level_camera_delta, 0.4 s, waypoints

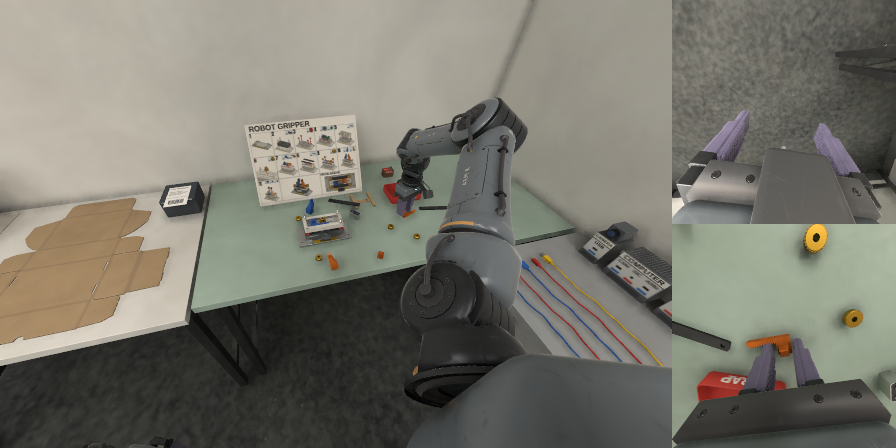R 255 622 722, 0 100 0, -81 0 -59, 28. L -321 672 1, 0 100 0, 10 0 99, 94. Base. Head -84 44. Camera 1447, 0 69 72, 100 0 0

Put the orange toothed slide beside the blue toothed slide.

R500500500500500500472 L500500500
